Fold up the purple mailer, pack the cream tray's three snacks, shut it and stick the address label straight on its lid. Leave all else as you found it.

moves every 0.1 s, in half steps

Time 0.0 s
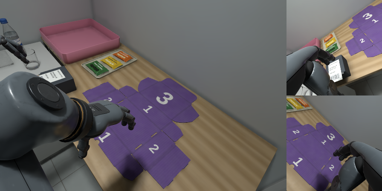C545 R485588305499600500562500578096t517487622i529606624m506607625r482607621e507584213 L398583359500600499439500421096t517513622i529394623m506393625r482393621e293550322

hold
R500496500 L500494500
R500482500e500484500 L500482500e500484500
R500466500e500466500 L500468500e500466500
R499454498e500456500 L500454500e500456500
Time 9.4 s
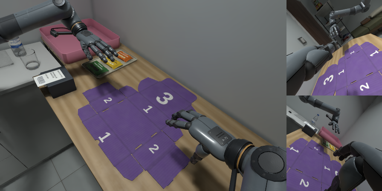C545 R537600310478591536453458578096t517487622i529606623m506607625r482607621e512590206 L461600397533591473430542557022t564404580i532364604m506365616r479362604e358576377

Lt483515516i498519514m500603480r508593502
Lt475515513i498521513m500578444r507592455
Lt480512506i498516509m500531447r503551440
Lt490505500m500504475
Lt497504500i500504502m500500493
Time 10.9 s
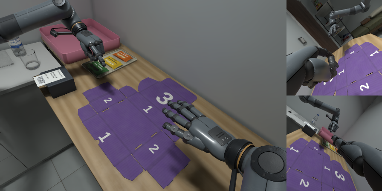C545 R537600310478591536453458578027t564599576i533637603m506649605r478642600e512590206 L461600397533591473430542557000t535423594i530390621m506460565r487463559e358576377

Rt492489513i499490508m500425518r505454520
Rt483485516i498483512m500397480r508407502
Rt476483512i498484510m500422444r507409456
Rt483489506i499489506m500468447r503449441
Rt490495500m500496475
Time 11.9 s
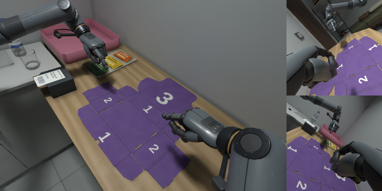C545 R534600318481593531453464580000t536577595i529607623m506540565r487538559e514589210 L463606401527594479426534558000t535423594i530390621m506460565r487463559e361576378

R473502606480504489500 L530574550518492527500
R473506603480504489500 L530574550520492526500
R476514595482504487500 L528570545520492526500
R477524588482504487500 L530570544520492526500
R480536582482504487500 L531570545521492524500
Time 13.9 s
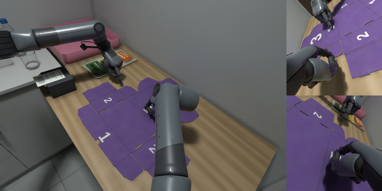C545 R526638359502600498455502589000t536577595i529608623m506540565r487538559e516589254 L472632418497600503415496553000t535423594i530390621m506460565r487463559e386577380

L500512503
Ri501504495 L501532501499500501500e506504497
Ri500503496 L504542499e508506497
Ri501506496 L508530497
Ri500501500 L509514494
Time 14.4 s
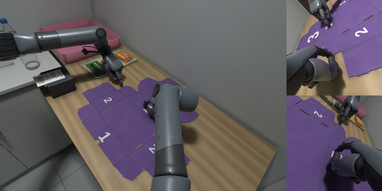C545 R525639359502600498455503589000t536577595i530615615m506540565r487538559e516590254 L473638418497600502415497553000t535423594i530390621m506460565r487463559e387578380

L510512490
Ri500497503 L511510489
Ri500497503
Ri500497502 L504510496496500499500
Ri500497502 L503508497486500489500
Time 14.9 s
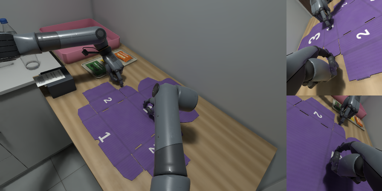C545 R525639359502600498455503589000t536577595i530613618m506540565r487538559e516589255 L474638416500600499415501552000t535423594i529394622m506460565r487463559e387579379

R501514499i500496502 L504504499476502481500
R501514499 L504500499472502477500
Ri500495502 L506498494472500474500i501494498
Ri499495503 L509498492473500476500i501493497
L516494485477502480500i501492497
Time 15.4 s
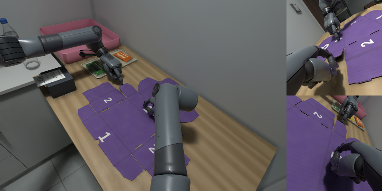C545 R525639359501600498455502589000t536577595i530612619m506540565r487538559e516589254 L475637415521594475418531548000t535423594i529398623m506460565r487463559e391581377

Ri499495503 L524480476483502486500i501490496
L533470465490502493500i501487496
Ri500496502 L541470456i502485495
L548484447503502503500i502485494
L554502444510500510500e492506497
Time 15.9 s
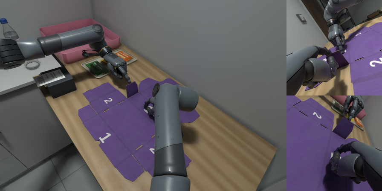C545 R525638359501600498455502589000t536577595i530611621m506540565r487538559e516589254 L485629404526592470421538548000t535423594i531379615m506460565r487463559e390583376

Ri500497501 L555514445514500514500i500497498
Ri500495501 L550528448517500517500i500502501
R500516500 L541536456516498516500i499505503
R500516500 L528538472514498511500i499507505
L517534483511500509500i499509505
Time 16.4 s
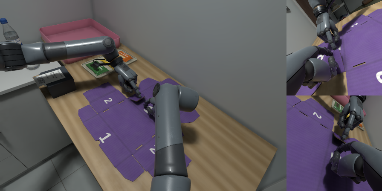C545 R525639359501600498455502589000t536577595i530611620m506540565r487538559e516589254 L495637393514597483417521551000t535423594i531380616m506460565r487463559e393585375

Ri499494502 L510526493507500507500i499507503
L506518497504500504500i499508503
Ri499494503 L503512500
Ri499494503 Li499505502
L501506501
R501518496 L503506500i499506503
hold
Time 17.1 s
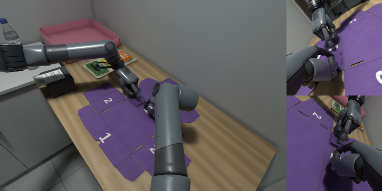C545 R525638359501600498455502589000t536577595i529610621m506540565r487538559e516589254 L496639392512598485416519551000t535423594i530387619m506460565r487463559e394585374

Ri500495501 L499488504503500503500i499507503
L496448510507500507500i499508503
R501514499 L490416516510502510500e487456527
R503506497 L482410521510504510500i500499500
R501494496 L474428523507510507500i500496499
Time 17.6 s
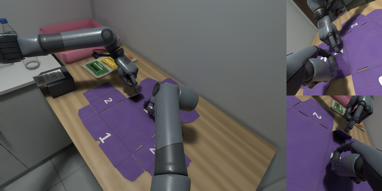C545 R525638359501600498455503589000t536577595i530610620m506540565r487538559e516589255 L493624395507599491416510554000t535423594i529394622m506460565r487463559e391578379

R500476497i499494502 L466452520504520504500i500496498
R489468489 L459476513503530500500
R465476467499496499500i500503500 L455494508503538500500
R441490446499494499500i500505499 L453506504501542499500
R430496437500494500500 L455510503501542499500
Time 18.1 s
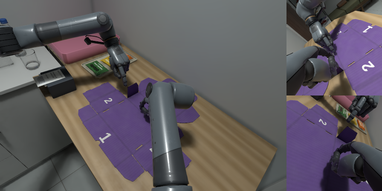C545 R518633353503600496453505588000t536577595i529608622m506540565r487538559e517590247 L482618399504600493435508576000t535423594i530390620m506460565r487463559e389574381

R428500433499494501500i500502499e500514432 L450514501503542500500
R428502433499494501500 L451514498503540500500
R427502435499494501500 L446518494501534501500
R425500436499494501500 L442520490503530503500
R427502435499494501500 L438524486504526504500
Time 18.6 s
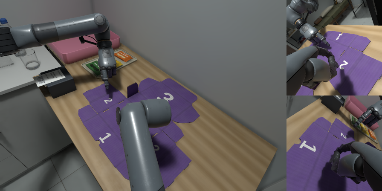C545 R498633335503600496448505585000t536577595i530610621m506540565r487538559e516593229 L467623398503600495466505594000t535423594i530390620m506460565r487463559e385574381

R435504440 L435526480504520504500e450500501
R449510455499496501500 L432528474506516506500
R473520479 L431532470507512507500
R493528496 L434532470506508506500
R501532501 L448526476504504504500
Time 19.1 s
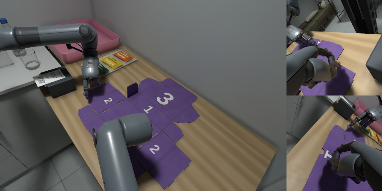C545 R487637325503600495446506584000t536577595i530610621m506540565r487538559e513595221 L449631391498600501479498598000t535423594i530390620m506460565r487463559e369575380

R500526500 L466516483503500503500
R501520499499500499500 L486508491
R501518499
hold
Ri500498501
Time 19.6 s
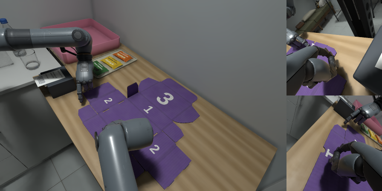C545 R487639325501600498446502584000t536577595i530611620m506540565r487538559e512596219 L444633388496600503479497598000t535423594i530390620m506460565r487463559e364575379

L500500503
hold
Ri500498501 L500500506
L500502506
hold
Ri500497501
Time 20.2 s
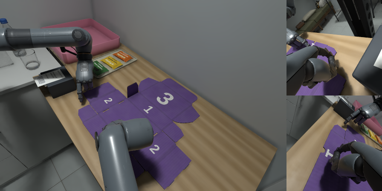C545 R487639325501600498445502584000t536577595i530611620m506540565r487538559e512596219 L444633389496600502479497598000t535423594i530390620m506460565r487463559e364575379

hold
L501504501
L504520499
L507536493
L510532490
L510518490
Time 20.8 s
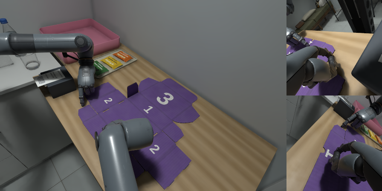C545 R487639325501600498445502584000t536577595i530610620m506540565r487538559e512596219 L445638387496600502479497598000t535423594i530390620m506460565r487463559e366577378

L510508490
L511508489i500501501
Li500499500
L510508496
L507504499493498490500
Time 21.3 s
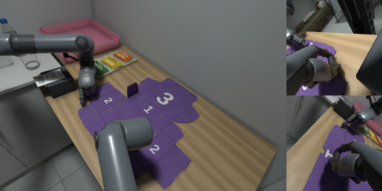C545 R487638325501600498446502584000t536577595i529610621m506540565r487538559e512596220 L446638385497600500481499598000t535423594i529395622m506460565r487463559e367578378

L507500499482498482500i501495499
L507494501476496476500i501493498
L507492499473496473500i501493498
L510492493472496474500
L516492490473496476500i501491497
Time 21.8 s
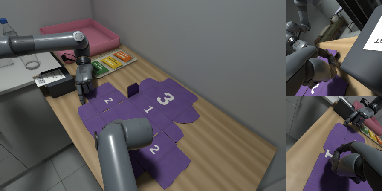C545 R487638326501600498446502584000t536577595i529609621m506540565r487538559e512596219 L447636384519595477483526595000t535423594i529398623m506460565r487463559e364581376

L523482483479496482500
L530474473487496490500i501488496e497500500
Ri500501500 L540472461i501488496
L547478451i501488495
L551492441508498506500i501491495
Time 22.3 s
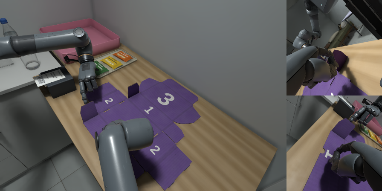C545 R487639325501600498446502584000t536577595i530610621m506540565r487538559e512596219 L456628376525592468484536592000t535423594i530381617m506460565r487463559e366582376

L551504441514498509500i500498499
Ri500499500 L547520445517500511500i500499499
R499514501 L544532451520500514500i500501500
L535536462516498513500i500503501
L525536475511498509500i500504502
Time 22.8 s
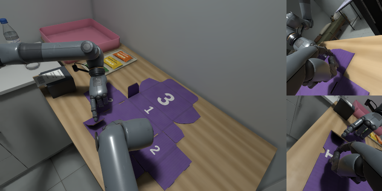C545 R487639325501600498446502584000t536577595i530610620m506540565r487538559e512596219 L467635362514597482481521596000t535423594i531381616m506460565r487463559e374585376

L514530486508500506500i499505503
L507524493507500504500i499505503
Ri500499501 L503516500i499505502
Ri500499501 Li499506502e503494503
Li499507503
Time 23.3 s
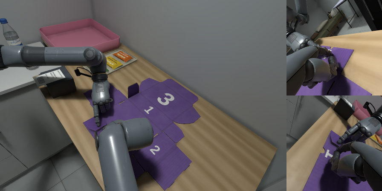C545 R487638325501600498446502584000t536577595i529610621m506540565r487538559e512596219 L468639361511598485480517597000t535423594i530385618m506460565r487463559e376586375

R500516500 L501504504i499506503
L501500504501500501500i499506503
L497466508504500504500i499508503
L491428514510500507500i499510504
R499510499 L484412524511498509500
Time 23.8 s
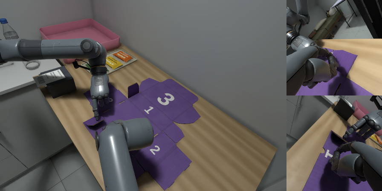C545 R487639325501600498445502584000t536577595i530610621m506540565r487538559e512596219 L467628363508599490480511597000t535423594i529394622m506460565r487463559e376582377

R499500499 L474416534508496509500i500499500
R500484500 L463440548504488507500i500496498
R500468506 L454466562501480504500i500495498
R497470531 L447492569500474503500
R495484564i500501500 L445506575500470503500e442476495
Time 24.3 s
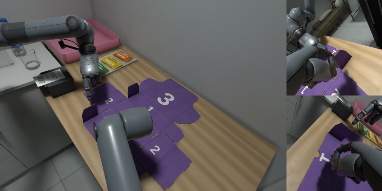C545 R487633330503600495446505584000t536577595i529609621m506540565r487538559e514595224 L455617378504600494463507593000t535423594i530390621m506460565r487463559e365573380

R497496588 L444514580500468503500e446474494
R495500598 L446516582500468503500
R495500598 L452520576500470503500
R495500598 L457522573501472504500
R494504590 L467526569503478506500
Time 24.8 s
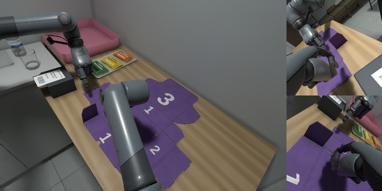C545 R486633356503600494445506584000t536577595i530610621m506540565r487538559e513595250 L442622400503600495438505578000t535423594i530390621m506460565r487463559e354569378

R495506583 L477530568506482506500
R497516554 L488536562508486506500
R500526523 L498538558508490506500
R501530501 L504532544507496507500
R503530497 L506522528506498506500
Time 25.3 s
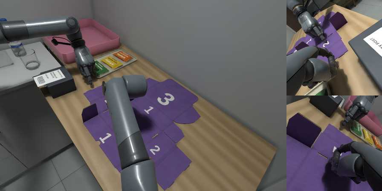C545 R485638366503600495446505584000t536577595i530611621m506540565r487538559e509594261 L440632415497600501431497572000t535423594i530390621m506460565r487463559e360572379

R501522499i500501499 L506512514
Ri500501499 L503506506503500500500
Ri500499500
R499516501i500497501 L499504504
L499504504
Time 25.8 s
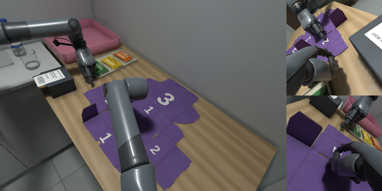C545 R485639366501600498445503584000t536577595i530611620m506540565r487538559e509595260 L440633416497600503431496572000t535423594i530390621m506460565r487463559e361572379

Ri500497501 L503520503
L507538501
L511534497
R503516497 L514518494
Ri500497501 L513510490
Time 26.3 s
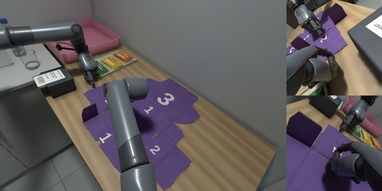C545 R485639366501600498445503584000t536577595i530611620m506540565r487538559e509595260 L442638415497600502431497572000t535423594i530390620m506460565r487463559e363575379

L510510490501502501500
L507508493
Ri500496502 L504508496499500501500
L503508497490500493500
L503504500480500483500
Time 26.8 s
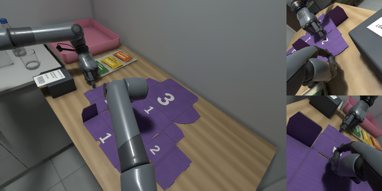C545 R485639366501600498445502584000t536577595i530611620m506540565r487538559e509595260 L443638414502600496431504572000t535423594i529395622m506460565r487463559e364576378

L503500500475500477500i501495498e510508499
R500516497 L504498499473500476500
L507498496473500476500i501493498
L510496490475500477500i501492497
L517486483480500483500
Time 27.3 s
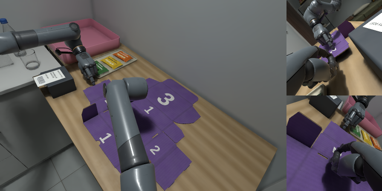C545 R485638366501600498445502584000t536577595i529610621m506540565r487538559e509595260 L445637412523594474435535567000t535423594i529398623m506460565r487463559e368580378

L526474475487500490500i501488495
L536466462i501489497
Ri500498501 L544470454i501487496
L553486445504502504500i501486495
Ri500501500 L555504439510502510500i501490496
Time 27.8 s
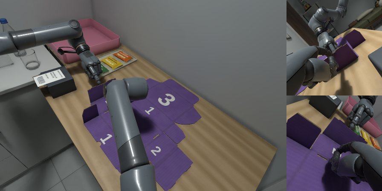C545 R485638366501600498446502584000t536577595i529608622m506540565r487538559e509595260 L455628401525592471436538567000t535423594i530382617m506460565r487463559e366580377

Ri500501500 L551516444514500514500e494496500
Ri500501500 L540522455516500516500i500501501
R499518501 L503508497518500516500i500505502
L466492540520500517500i500503501
R500514500i500501500 L452498557523500520500
